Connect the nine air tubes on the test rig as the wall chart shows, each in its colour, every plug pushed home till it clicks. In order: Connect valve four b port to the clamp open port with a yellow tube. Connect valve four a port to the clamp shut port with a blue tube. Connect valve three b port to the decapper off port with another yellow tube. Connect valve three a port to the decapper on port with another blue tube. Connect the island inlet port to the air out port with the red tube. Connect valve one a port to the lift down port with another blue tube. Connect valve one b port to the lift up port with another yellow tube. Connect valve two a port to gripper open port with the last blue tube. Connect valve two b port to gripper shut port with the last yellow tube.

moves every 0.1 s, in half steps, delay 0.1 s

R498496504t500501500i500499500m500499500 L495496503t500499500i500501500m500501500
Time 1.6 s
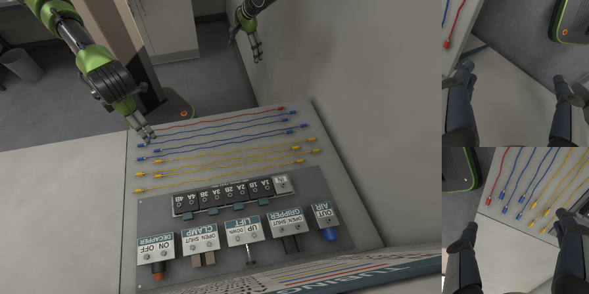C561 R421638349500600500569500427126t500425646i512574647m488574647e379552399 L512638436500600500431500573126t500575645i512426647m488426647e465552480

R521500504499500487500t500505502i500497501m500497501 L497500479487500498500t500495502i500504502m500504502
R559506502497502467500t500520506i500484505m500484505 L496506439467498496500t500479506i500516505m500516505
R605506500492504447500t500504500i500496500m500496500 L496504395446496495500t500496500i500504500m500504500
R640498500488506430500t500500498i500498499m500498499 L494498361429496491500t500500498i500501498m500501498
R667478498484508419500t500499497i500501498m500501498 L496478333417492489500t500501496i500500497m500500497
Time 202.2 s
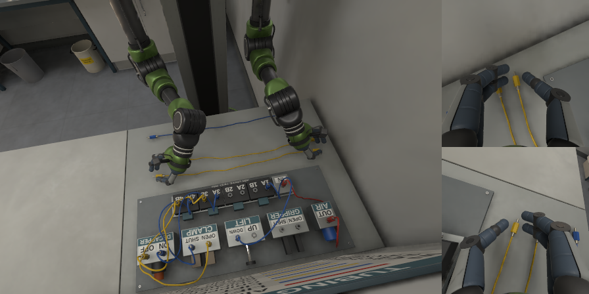C561 R433665317427567489459469586021t500480645i512518647m488519647e423635411 L573665339574567504478530407022t500520646i512482647m488481647e525636438

R493532509498514501500 L502534511
R493540509500514500500 L502542511500504500500
R495542508500512500500 L501542509
R496542505500508500500 L501540506
R498534504 L500534504
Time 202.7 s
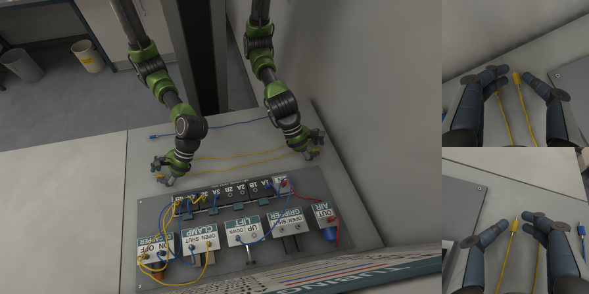C561 R432672319426567496467469589021t500480645i512518647m488519647e424635411 L573672341574567503476531408022t500520646i512482647m488481647e525636441

R499526503 L499526503
R499516503 L499516503
hold
Rt500502501i500495500m500495500 L499514505501500502500t500496501i500505500m500505500
Lt500497501
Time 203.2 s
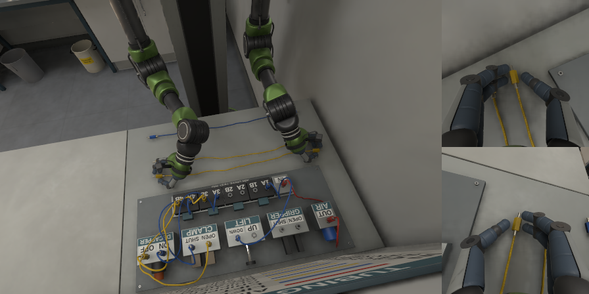C561 R432675318425566495468471590019t500483644i512518647m488519647e424635410 L574675341575566502476530407019t500518645i512482647m488481647e525636441

Rt500502501i500495500m500495500 Lt500497501i500505500m500505500
Rt500501502i500495500m500495500 L500510507t500497501i500505500m500505500
Rt500502502i500495500m500494500 Lt500497501i500505500m500505500
Rt500502501i500495500 Lt500499501i500505500m500505500
Rt500499501i500494500m500497500 Lt500502500i500505500m500500499
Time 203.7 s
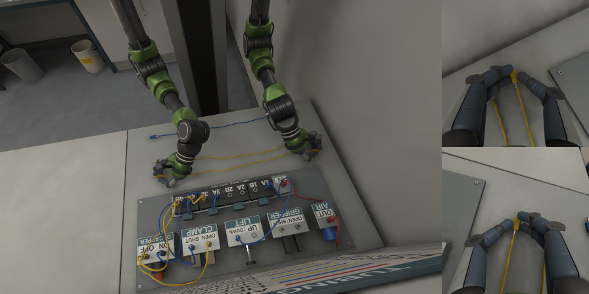C561 R433675318425566496468470590007t500488645i512511647m488514647e424635410 L573675341575566502476530408006t500511646i512489647m488486647e525636441

Rt500498500i500494500m500499499 Li500505500
Rt500507497i500495497m500493497 Lt500492497i500505498m500507498
Rt500521489i500485492m500481492 Lt500478489i500515492m500519493
Rt500533479i500477485m500470485 Lt500467478i500525484m500529486
Rt500532477i500477485m500466482 Lt500468477i500524484m500533482
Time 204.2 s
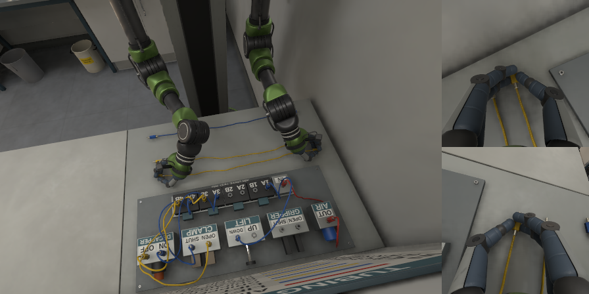C561 R432675318425566496468469590000t500494643i512501643m488514646e424635410 L574675341575566502476530408000t500505643i512499644m488486646e525636441

Rm500467483 Lt500471478m500533483
Rt500527480 Lt500473480i500519488
Ri500481488
Ri500482488m500467482
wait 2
R499508505 L499508505
R499506505 L499506505
R499502505 L499502505
R499498505 L499498505
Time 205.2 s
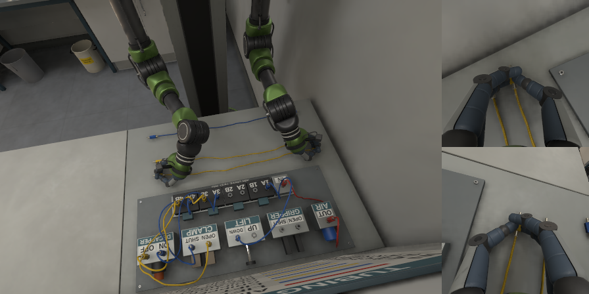C561 R432675318425566496468469590000t500497641i512498642m488514646e424635410 L574675341575567502476530408000t500503641i512502642m488486646e525636441

R499490505 L499488505
R500480504 L498476504
R508462505496504498500t500525482i500484489m500468483 L491454501497496502500t500474481i500517489m500531483
R517446506493506492500t500520487i500487493m500473487 L482436497491492505500t500479486i500513492m500527486
R537428508484514484500t500516491i500491495m500477490 L466416494482482513500t500483491i500509495m500523490
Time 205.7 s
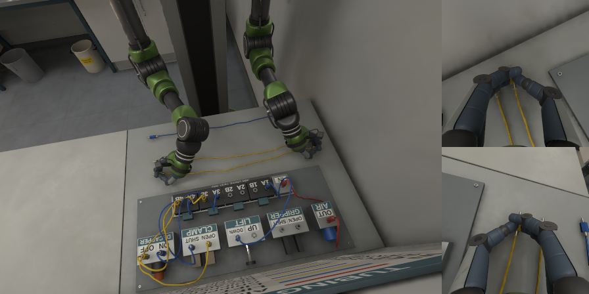C561 R434670319426568496469471591000t500497641i512498642m488514646e424635410 L572670341573568503477529407000t500503641i512502642m488486647e525636441

R556416511476524475500t500511495i500496498m500481493 L454402493474470523500t500489495i500505498m500518493
R580408517466534462500t500509496i500496498m500483494 L440390489462458534500t500490495i500504498m500517493
R601404521457542451500t500510495m500483493 L430386488451448543500t500489494
R621410523451546438500 L426392486441440554500t500488494
R633418521446550430500t500515492i500491495m500480491 L426402481435436562500t500486493i500508496m500518492
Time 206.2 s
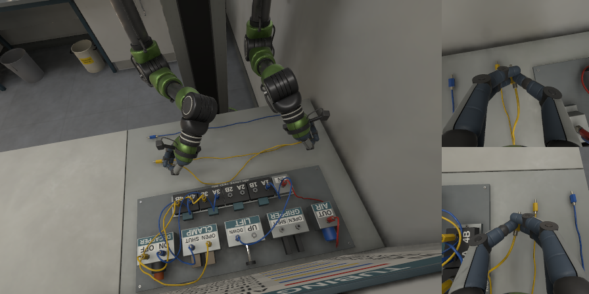C561 R450653322446584493487500599000t500496642i512500643m488513647e428634408 L560649339555584501502500400000t500504642i512499643m488486647e525636436

R642434511443550420500t500519489i500488493m500477489 L432422475429434568500t500483490i500511494m500521490
R644452500443550413500t500515492i500491495m500480491 L440444470425434573500t500488494i500507497m500517493
R639472487445548407500t500513493i500493496m500481492 L455466464424436576500i500506497
R630486476448544405500t500511494i500494497m500482492 L469484460425440577500t500487493i500507496m500518492
R622494467452538408500t500513493i500493496m500481491 L479494457428446575500t500483490i500511494m500522490
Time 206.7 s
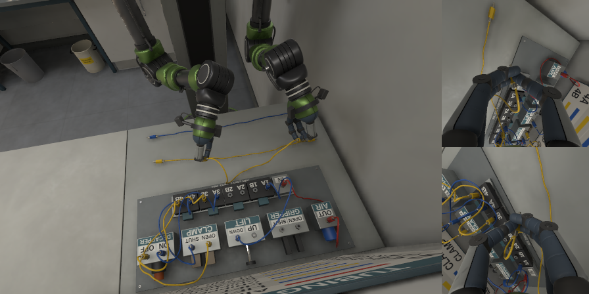C561 R479645320493594467531533589000t500496642i512500643m488513647e432633409 L549639332514594470553467422000t500504642i512500643m488486647e525636436

R615500462457532412500m500481492 L485498455433452571500t500480487i500513492m500525488
R610502458463526422500t500516491i500490495m500478490 L488500453441460561500t500477484i500516490m500527486
R602502456472522433500t500520488i500487493m500475488 L490500452449468551500t500474482i500518489m500530484
R593504454479514450500t500523485i500484491m500472486 L493502453463478539500i500517489
R580506455487510466500t500526482i500482489m500469484 L495500456476486526500t500479487i500512493m500526487
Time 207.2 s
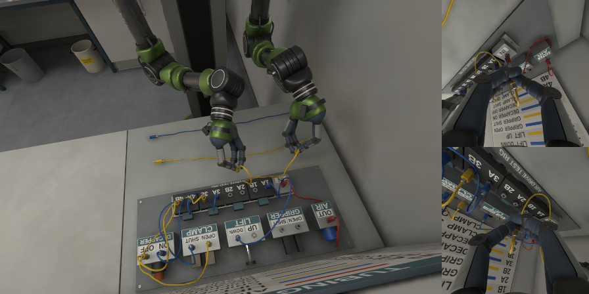C561 R500645312528578445562530573000t500496642i512499643m488513647e433633409 L546638322492578438583471452000t500503642i512502642m488486647e524636443

R564514459490504480500t500528478i500480487m500467481 L496500463t500484491i500508496m500522490
R547520465497502490500t500525483i500485490m500470484 L498498469494496506500t500489495i500504498m500517493
R528524476t500520487i500489493m500474487 L498498478
R514524485t500515492i500494497m500479491 L497498488t500488494
R503522493t500511495i500496498m500482493 L499498494m500518493
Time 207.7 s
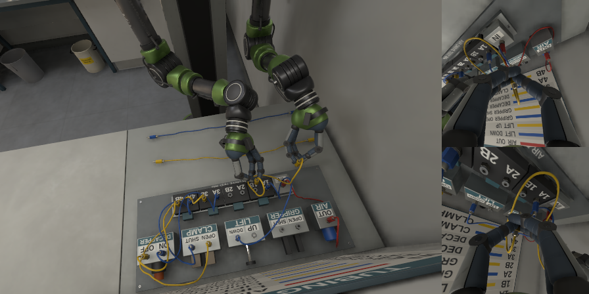C561 R512648304535572440567526570000t500496642i512498642m488513647e439631404 L545639315488572432587475458000t500504642i512500643m488486647e525636440

R501516497
R498510501t500512494
R498506501 Lm500518492
hold
R498500501
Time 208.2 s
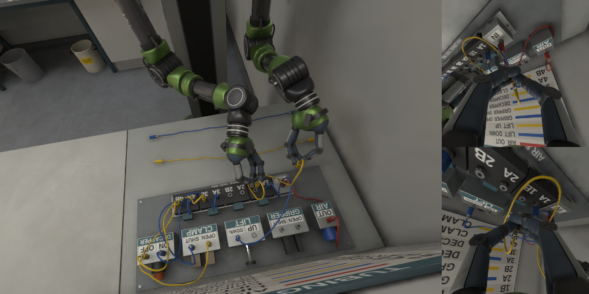C561 R512651303535572440567526570000t500496642i512499643m488513647e439631404 L546638314488572432587475458000t500504642i512500643m488486647e525636439

hold
L497498502
R498504501498498501500
R498516501496498500500
R498528501496496500500
R498532501
R499528503498498501500
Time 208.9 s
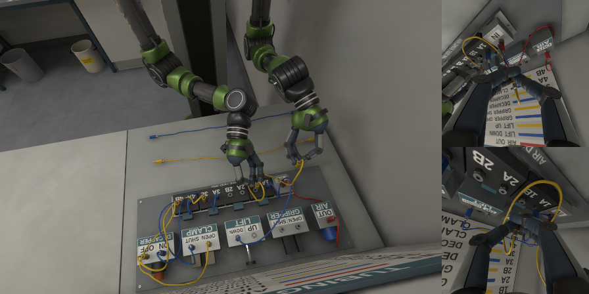C561 R512654303535571439566527570000t500496642i512499643m488513647e439631404 L545638314488572432587475458000t500504642i512500643m488486647e525636439

R498522504
R498518504498500501500
R498516501
R498514501
R498514501
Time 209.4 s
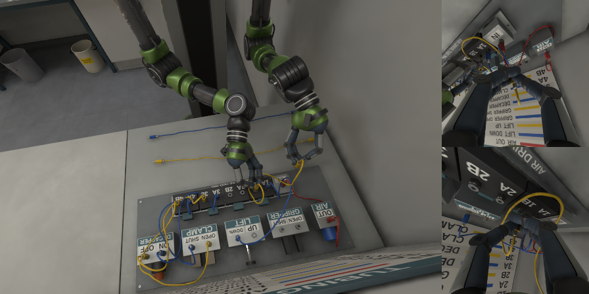C561 R512659303535571439565528570000t500496642i512499643m488513647e438631405 L545638314488572432587475458000t500504642i512500643m488486647e525636439

R498514501
R498514501t500514492i500492496m500481491
R498514501t500518489i500490494m500478489
Rt500521486i500487492m500475487
Rt500524484i500484491m500472486
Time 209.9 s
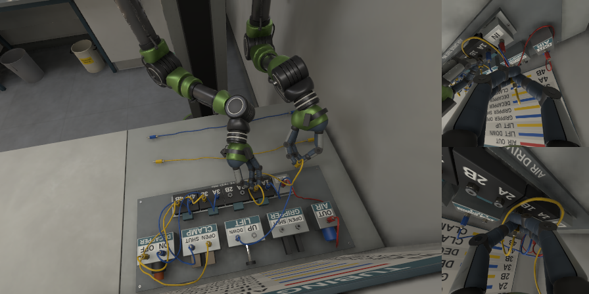C561 R512660303536570439565528570000t500496642i512499643m488512647e438631405 L545638315488572432587474458000t500504642i512500643m488486647e525636439

Rt500527481i500482489m500469483
Rt500530478i500481487m500467481
hold
hold
hold
R499502503t500519488i500489493m500479490
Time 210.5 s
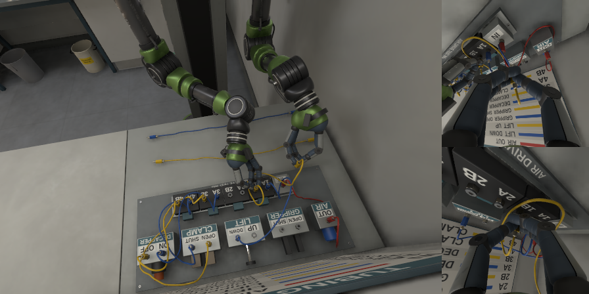C561 R512660303535570439566528570000t500496642i512496642m488512647e438632405 L545638314488572432587474458000t500504642i512500643m488486647e525636439

Rt500503498i500498499m500496499
R499500503t500499500i500501500m500501500
R498498501503500501500t500498500i500502500m500503500
R502490499509498507500t500497500i500502499m500504500
R503480498518498510500t500495501i500507501m500505500
R503472493526498517500t500492502i500512502m500503499
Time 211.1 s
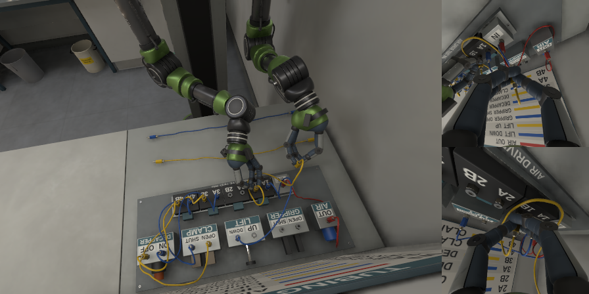C561 R512660303534573441565527571000t500494642i512500642m488516647e438631405 L545638314488572432587475458000t500504642i512500643m488486647e525636439

R502468492531498521500t500493503i500512504m500498500
R501474490527498519500t500495502i500508502 Lt500489494m500519491
R500482493522500513500m500497500
R498490497514500508500i500503501
R497494499507500503500
